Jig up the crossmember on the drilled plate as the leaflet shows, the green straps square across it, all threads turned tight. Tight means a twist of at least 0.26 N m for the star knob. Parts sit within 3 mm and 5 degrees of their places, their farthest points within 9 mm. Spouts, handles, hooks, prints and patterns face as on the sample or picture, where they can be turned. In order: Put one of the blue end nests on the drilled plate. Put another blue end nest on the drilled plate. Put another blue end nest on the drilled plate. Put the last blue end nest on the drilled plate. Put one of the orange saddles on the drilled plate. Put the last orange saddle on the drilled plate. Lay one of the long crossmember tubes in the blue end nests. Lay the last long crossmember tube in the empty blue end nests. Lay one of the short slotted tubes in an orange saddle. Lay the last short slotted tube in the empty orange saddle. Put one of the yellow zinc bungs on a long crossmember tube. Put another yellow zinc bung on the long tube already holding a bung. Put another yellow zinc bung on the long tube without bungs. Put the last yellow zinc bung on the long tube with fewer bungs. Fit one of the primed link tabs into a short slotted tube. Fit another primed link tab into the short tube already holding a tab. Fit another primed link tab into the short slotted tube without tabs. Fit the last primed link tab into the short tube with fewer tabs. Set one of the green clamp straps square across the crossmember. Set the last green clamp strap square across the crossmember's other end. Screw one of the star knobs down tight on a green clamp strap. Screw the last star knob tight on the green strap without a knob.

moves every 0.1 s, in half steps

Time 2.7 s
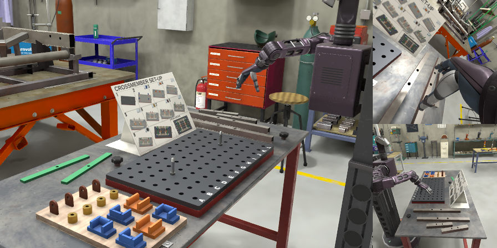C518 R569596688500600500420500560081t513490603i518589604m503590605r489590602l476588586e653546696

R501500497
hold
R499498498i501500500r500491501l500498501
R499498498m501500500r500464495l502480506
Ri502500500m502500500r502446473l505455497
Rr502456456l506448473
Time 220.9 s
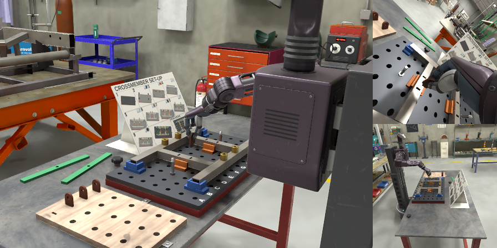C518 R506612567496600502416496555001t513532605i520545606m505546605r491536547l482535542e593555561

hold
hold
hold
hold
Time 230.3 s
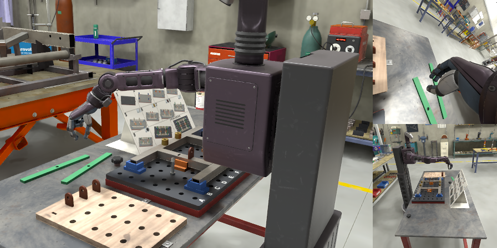C518 R416611555500600501402500478016t512525605i520553606m505554605r492534555l482532550e504561561

R504498412500458500500e490502492
R504498412500460500500e486504490
R503500411500458500500e483508485
R504500412499460498500e478510480
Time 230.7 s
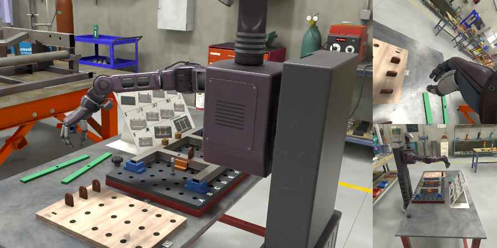C518 R416611540500600501411500455016t512525605i520553606m505554605r492534555l482532550e502562559

R506500411499458498500e477506479
R505500414497458499500
R505504414498458501500
R505512414500460500500
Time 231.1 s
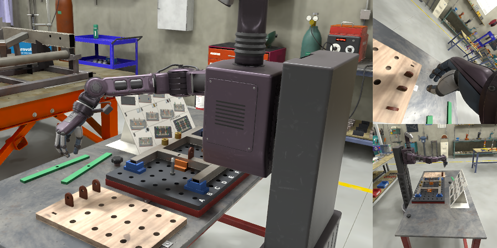C518 R417612523500600500428500431016t512525605i520553606m505554605r492534555l482532550e497564554

R504536420500462500500
R502560428500466500500
R501574450500476500500
R503572470500488500500
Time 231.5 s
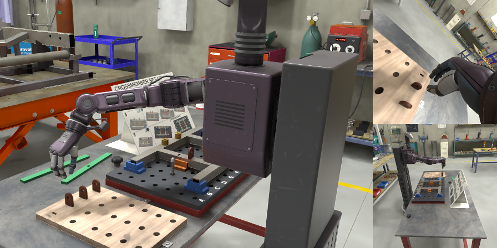C518 R417624509500600500446500416016t512525605i520553606m505554605r492534555l482532550e492571546

R501556487500496500500
R501540494
R501522497
R501510497
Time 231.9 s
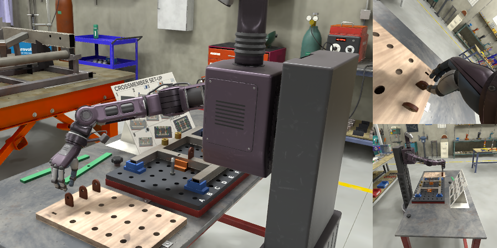C518 R417631508500600500447500415016t512525605i520553606m505554605r492534555l482532550e491576543

R502502499
hold
R502500499
hold
hold
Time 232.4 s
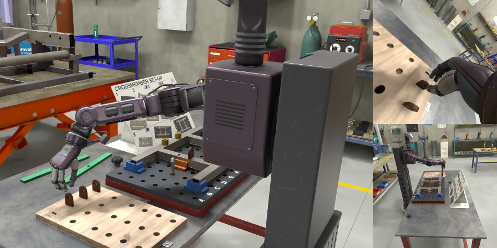C518 R417632508500600500447500415016t512525605i520553606m505554605r492534555l482532550e491576543

hold
hold
hold
R502498496
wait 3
R504516495
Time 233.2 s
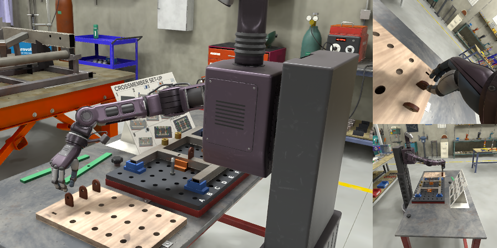C518 R418632508500600500447500415016t512525605i520553606m505554605r492534555l482532550e491576543

R506532491500502500500e501512494
R505540492e501516490
R502534496t500506500i500494500m500495500e498514489
R501522497
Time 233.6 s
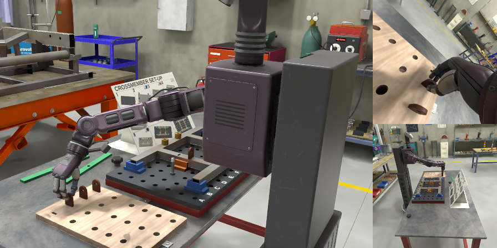C518 R418639507500600500446500416011t512527605i520551606m505551605r492534555l482532550e491579541

R502510499t500506500i500494500m500495500
Rt500506500i500493500m500495500
Rt500506500i500494500m500495500
Rt500501499i499498499m500495500
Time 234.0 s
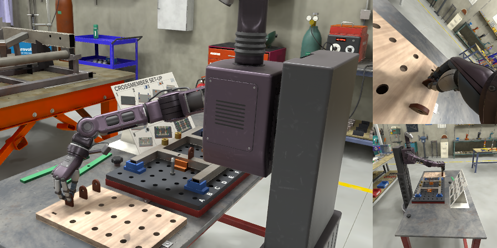C518 R418640507500600500446500416003t512531606i521546607m505547606r492534555l482532550e491580541

R501500497t501508497i498495498m500498498
Rt502514495i498494497m500497497r500500498l500501498
Rt502519493i499494497m499496497l501500498
R502492499r500500497l501500498
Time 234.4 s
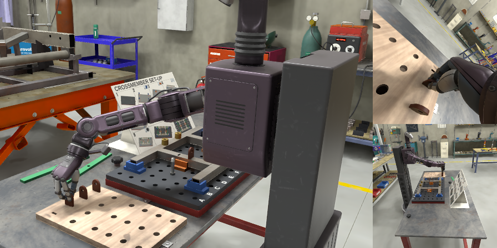C518 R418640507500600500446500416001t512531605i520544606m505546605r492534554l482533548e491580541

R502482499t502517494l501500498
R499468498i498494497r500500498
R501458497
R501456497t503517494r500500498l500500498
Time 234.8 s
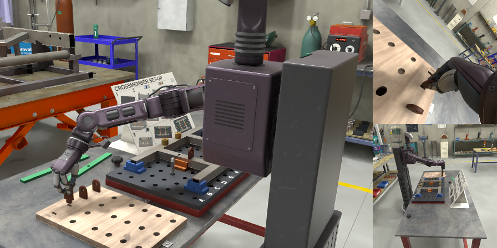C518 R418634507500600500446500416001t511531605i520543606m505546605r492534551l483533546e492577543

R502462499
R502476499
Ri499496498r500501498l500501498
R501498497
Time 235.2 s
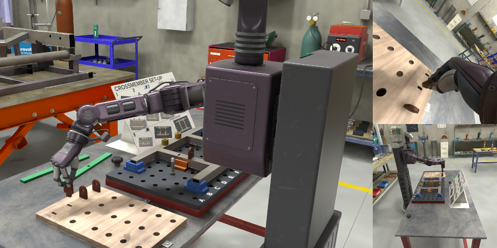C518 R418630507500600500446500416001t511531605i520543606m505546605r492534549l482533544e492575545

hold
hold
R503478501r500501499l500501499
R503454508500504500500
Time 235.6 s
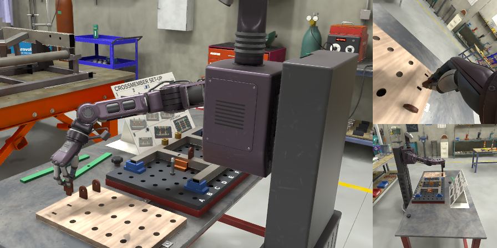C518 R418627507500600500446500416001t511531605i520543606m505546605r492535548l482534543e492574545

R503432531500512500500
R506426558500522500500
R509442586500530500500e536456553
R511464604500536500500e542466552
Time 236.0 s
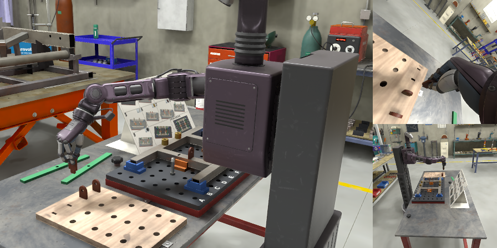C518 R420615520500600500433500426001t511531605i520543606m505546605r492535548l482535543e496567553

R510482614500540500500
R509492612500542500500
R511498611502542499500
R512500610502542499500
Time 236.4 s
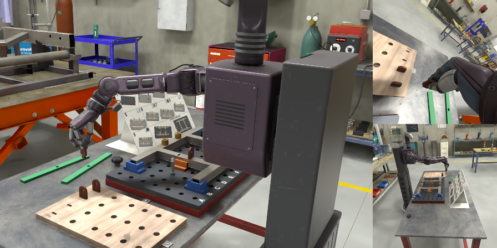C518 R422614543500600500415500448001t511531605i520543606m505546605r492535548l482535543e505564561

R515500606500540500500
R520498600500540500500
R529498592502542499500t505517494i499496498r499501499e540488527
R539498582502542499500e551486529
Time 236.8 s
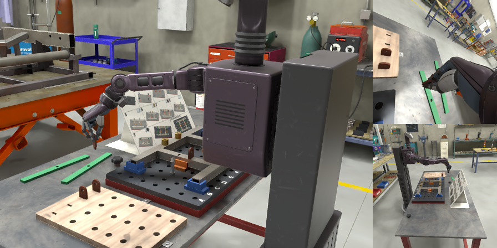C518 R426614563501600500404501474001t511531605i520543606m505546605r491536547l482535543e512563566

R550498565501540502500e561484533
R559498553501540502500
R572498540502542499500
R582500529502542499500
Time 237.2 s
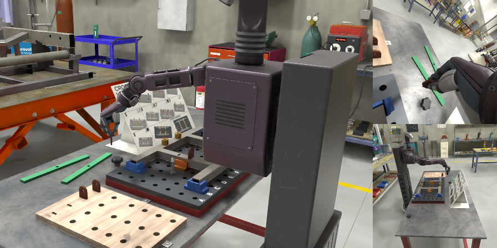C518 R439614574500600501400500502001t511531605i520543606m505546605r491536547l482535542e526560572

R591498517500540500500
R601498507500540500500
R609498498499542498500
R615500492499542498500
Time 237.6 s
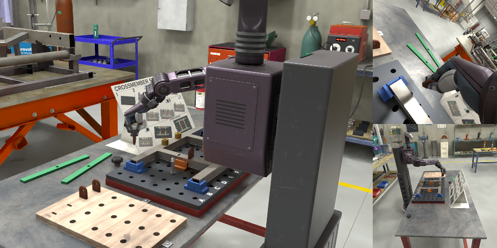C518 R459614576500600501404500529001t511531605i520543606m505546605r491536547l482535542e545558576

R615500487499542498500
R615500487500542500500
R611502489500540500500
R610506490499538498500
